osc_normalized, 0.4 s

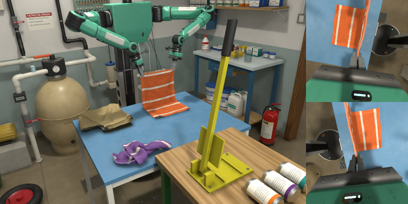R 443 -101 1072, 7 27 -96, 100 -1 7, 4. L 446 154 1070, 8 -27 -96, -100 1 -8, 3. Base. Camera 1905 -784 1586, -81 42 -41, 48 88 -5

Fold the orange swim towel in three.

[-0.078, 0.000, -0.133, 0.003, 0.046, 0.001, 0.88, -0.081, -0.006, -0.130, 0.000, 0.033, -0.002, 1.00, 0.000, 0.000, 0.000]
